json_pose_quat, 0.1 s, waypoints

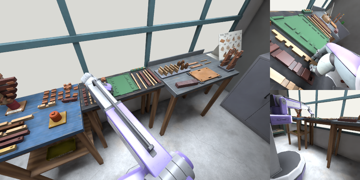R 717 72 835, 0 -1 -100, 1 -100 1, 14, tips 15 32 122, 24 61 122, 6 60 123, -8 29 71, -16 30 62. Base. Camera 32 138 1487, 67 -30 -68, -41 -91 0
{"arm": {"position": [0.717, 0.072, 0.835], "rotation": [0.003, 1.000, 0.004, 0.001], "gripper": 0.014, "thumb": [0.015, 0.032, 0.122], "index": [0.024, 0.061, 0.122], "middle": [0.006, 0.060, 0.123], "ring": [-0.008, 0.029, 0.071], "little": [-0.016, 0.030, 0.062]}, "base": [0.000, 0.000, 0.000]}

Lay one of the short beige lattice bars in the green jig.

{"arm": {"position": [0.718, 0.072, 0.848], "rotation": [0.006, 1.000, 0.004, 0.000], "gripper": 0.000, "thumb": [0.017, 0.053, 0.114], "index": [0.022, 0.052, 0.120], "middle": [0.005, 0.049, 0.118], "ring": [-0.008, 0.029, 0.065], "little": [-0.016, 0.031, 0.058]}, "base": [0.000, -0.001, 0.000]}
